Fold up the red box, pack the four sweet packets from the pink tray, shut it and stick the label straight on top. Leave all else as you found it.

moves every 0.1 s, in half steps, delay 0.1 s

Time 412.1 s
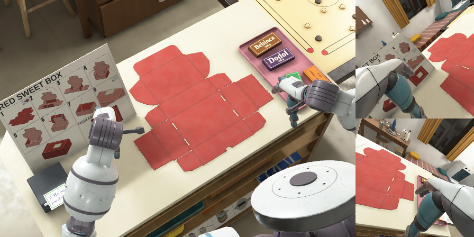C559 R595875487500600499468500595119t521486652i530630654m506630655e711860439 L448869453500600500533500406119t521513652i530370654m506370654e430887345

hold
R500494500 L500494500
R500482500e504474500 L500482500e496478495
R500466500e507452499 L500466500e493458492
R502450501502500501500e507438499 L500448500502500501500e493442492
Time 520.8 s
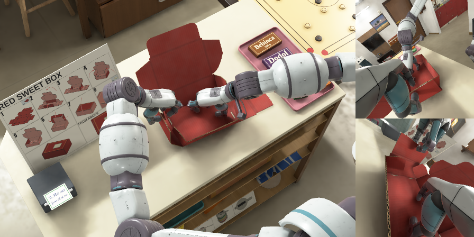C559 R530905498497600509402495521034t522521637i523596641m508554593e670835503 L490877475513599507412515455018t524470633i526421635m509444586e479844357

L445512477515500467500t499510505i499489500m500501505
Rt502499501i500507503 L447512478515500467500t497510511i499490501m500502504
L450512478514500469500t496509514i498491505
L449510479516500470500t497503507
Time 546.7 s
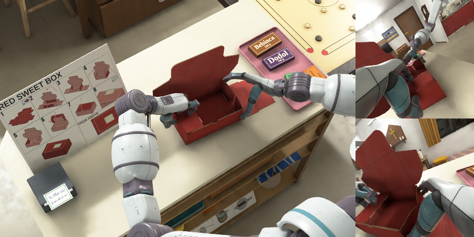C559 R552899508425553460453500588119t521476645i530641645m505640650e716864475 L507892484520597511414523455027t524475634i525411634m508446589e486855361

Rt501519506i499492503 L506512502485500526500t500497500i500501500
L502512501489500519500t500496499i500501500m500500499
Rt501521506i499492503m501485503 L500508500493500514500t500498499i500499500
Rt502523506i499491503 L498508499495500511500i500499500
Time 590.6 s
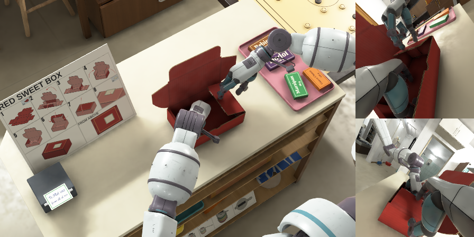C559 R549885504460589476424454454040t522518643i522601647m509554593e695840498 L520905484488599507468503405033t521478638i523405641m509445593e488862347

R498520506484500523500i501497498e508550471 Li499493503
R498518503488500518500i500498498e504542476
R497512505494500513500
Ri500498499
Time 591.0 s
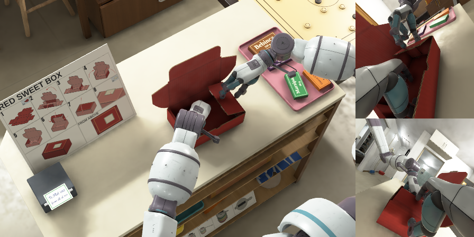C559 R549886504449580470431440459039t522518643i522599645m509554593e696848494 L520905484488599507468503405033t521478638i523405641m509445593e488862347

hold
R498506503498500499500
hold
Rt501502498i501498498 Lt498503501
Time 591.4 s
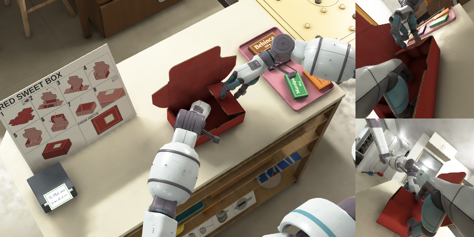C559 R549887504448580469432440459038t522518643i522598645m509554593e696849493 L520905484488599507468503405033t521478638i523404641m509445593e488862347

R494508501503500495500t500502500i500498500 Li499492503
R492512497505500489500t501506499i501494499m500500498
R487516494512502479500t501510498i501490498m500499496
R486520493517502473500t501512497i502488497
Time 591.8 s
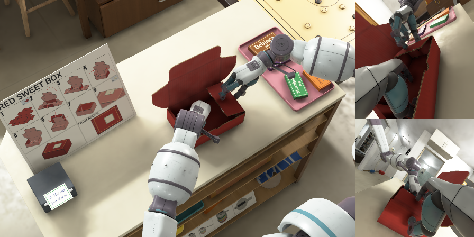C559 R548888503454584472427446457030t523524642i523593643m509554591e695846495 L520905484488599507468503405034t521479638i523405640m509445593e488862347

R489518495519500469500t501513497i502486497m500500496
R491518496519500469500t501509499i501494499m500500496e475442533
R491516496519500469500t501504499i500501500m500500496e471442531
R492516494517500468500t501499500i499507501m500501497e466446528
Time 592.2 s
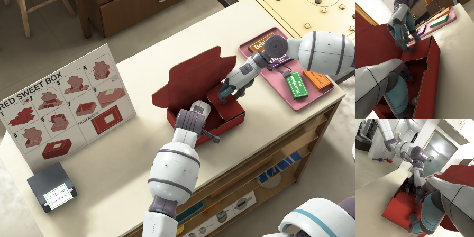C559 R548891503473595485418469452021t522528640i525584641m509554586e691834502 L520905484488599507468503405034t521479638i523405640m509445593e488862347

R492518494516500470500t501496500i499508501m500501500e462454523 Li499491504
R494518498517500473500t501497499i499504499m500500502e462458520
R496512502513500477500m500500503
R501508506509500484500 Lt499502501
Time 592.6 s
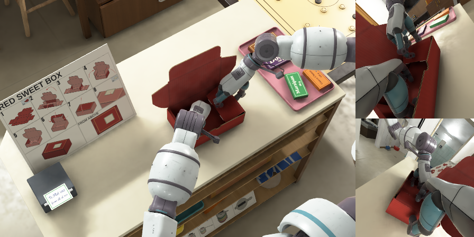C559 R548894502491599495414490450028t523524639i524591640m509554587e683826506 L520905483488599508468504405034t521479638i523404641m509445593e488862347

R503508507505500489500t500501499i500500499 Li499491503
R501508506506500492500t500501499m500500501
R498506506506500492500t500501499
R501506506503500492500t500501499i500499499 Lt499502500
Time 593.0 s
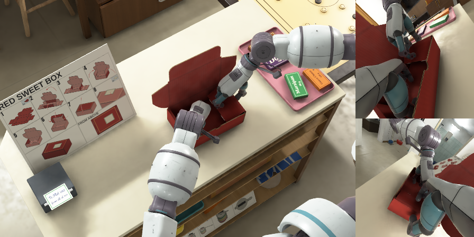C559 R549894502498600499414498450028t523525638i524592640m509554588e681824507 L520905483488599508468504405034t521478638i523404640m509445593e488862347

hold
R499506504501500498500 Li499491504
Rt500500499i500498499
hold
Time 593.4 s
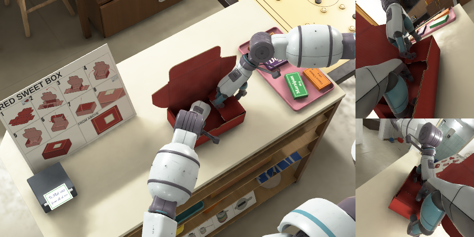C559 R550894502499600500414500450027t523526637i524592639m509554588e681823507 L520905483489599508468504405034t521479637i523404640m509445593e488862346

R498504503 L498504503500500500500
Ri500498499
Lt501501501
Rt500501499 Lt502500501
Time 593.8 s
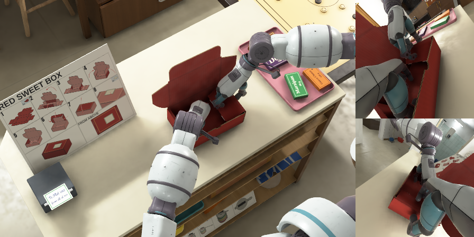C559 R549894503500600500414500450027t523526636i524591638m509554588e681823507 L519905484489599510468506406038t521480638i523398643m509445593e488862346

Rt501501499i500499499 Lt502500501i500498500
Li500500499
Li500502499
Rt500500499 Lt501500501i501503499
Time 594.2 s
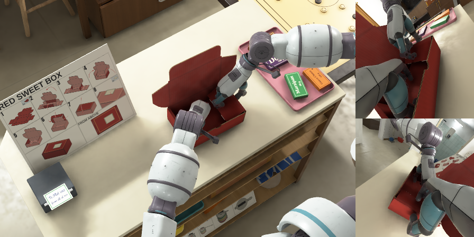C559 R549894503500600500414500450026t524526636i524591637m509554588e681823507 L519905484489599509468505406038t523480639i522398643m509445593e488862346

R502504501 L500512500497500501500i501504499
R504504501 L501526498492500502500i501504499
R507506500t501502497i501497497 L502538497488500504500i500504499
R506506502498498499500 L501540496i500505500
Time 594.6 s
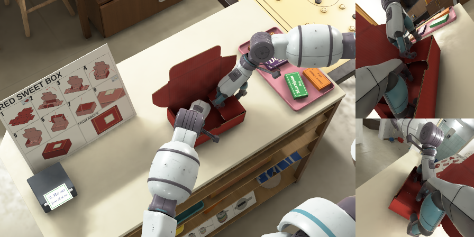C559 R550894502499600500414500450025t524527634i524591636m509554588e682823507 L519905484487599506468501405037t523479639i523400640m509445593e488862348

R505508503
R501506506t500503500i501496500 L500540493494502501500i500506501
R501504506i500496500 Li501507501
R503504507 Lt502501501
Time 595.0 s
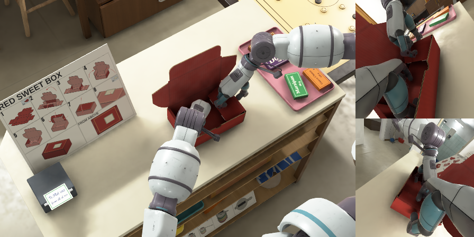C559 R551895502500600500414500449021t525530633i525588635m509554588e682823507 L519905484487599505468501405037t523479639i523400640m509445593e488862349

R504504508 Li501508501
Rt500501500 Li501509502
R503502507 Li501510502
Li501511502
